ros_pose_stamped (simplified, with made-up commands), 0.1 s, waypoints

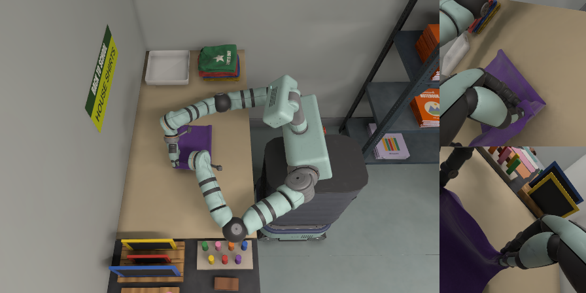R 645 61 871, 0 7 -100, 0 100 7, 0, tips 13 32 106, 18 43 106, 5 43 106. L 516 67 871, 0 8 -100, 0 100 8, 0, tips 12 -35 103, 16 -47 105, 4 -47 105. Base. Camera 440 732 2129, 1 -52 -86, -100 1 -1
right_pose: {position: {x: 0.6451, y: 0.0614, z: 0.8711}, orientation: {x: 0.000, y: 0.999, z: 0.035, w: 0.000}}
right_gripper: {position: 0.0000}
right_thumb: {thumb_x: 0.0130, thumb_y: 0.0320, thumb_z: 0.1061}
right_index: {index_x: 0.0181, index_y: 0.0430, index_z: 0.1057}
right_middle: {middle_x: 0.0049, middle_y: 0.0429, middle_z: 0.1060}
left_pose: {position: {x: 0.5162, y: 0.0673, z: 0.8710}, orientation: {x: 0.002, y: 0.999, z: 0.040, w: 0.000}}
left_gripper: {position: 0.0000}
left_thumb: {thumb_x: 0.0123, thumb_y: -0.0346, thumb_z: 0.1029}
left_index: {index_x: 0.0164, index_y: -0.0468, index_z: 0.1046}
left_middle: {middle_x: 0.0037, middle_y: -0.0471, middle_z: 0.1048}
base: {forward: 0.0000, left: 0.0000, turn_left: 0.000}

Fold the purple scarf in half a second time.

right_pose: {position: {x: 0.6448, y: 0.0487, z: 0.8831}, orientation: {x: -0.001, y: 0.999, z: 0.043, w: 0.000}}
right_thumb: {thumb_x: 0.0156, thumb_y: 0.0588, thumb_z: 0.0950}
right_index: {index_x: 0.0159, index_y: 0.0268, index_z: 0.0987}
right_middle: {middle_x: 0.0043, middle_y: 0.0343, middle_z: 0.1012}
left_pose: {position: {x: 0.5163, y: 0.0549, z: 0.8823}, orientation: {x: 0.001, y: 0.999, z: 0.039, w: 0.001}}
left_thumb: {thumb_x: 0.0146, thumb_y: -0.0491, thumb_z: 0.0965}
left_index: {index_x: 0.0165, index_y: -0.0349, index_z: 0.0996}
left_middle: {middle_x: 0.0036, middle_y: -0.0417, middle_z: 0.1024}
base: {forward: 0.0007, left: -0.0002, turn_left: 0.000}
